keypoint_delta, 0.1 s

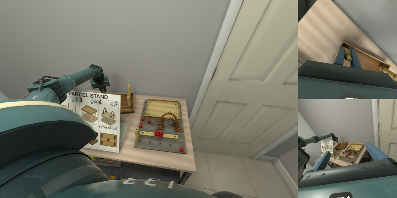R 370 210 43, -49 7 87, 87 12 48, 110. L -334 490 675, -13 93 34, 93 0 36, 18. Base. Head 34 40. Camera 1411, 0 65 76, 100 0 0

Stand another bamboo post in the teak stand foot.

R500500500 L501501500511500505485500495 B500500500 E499500
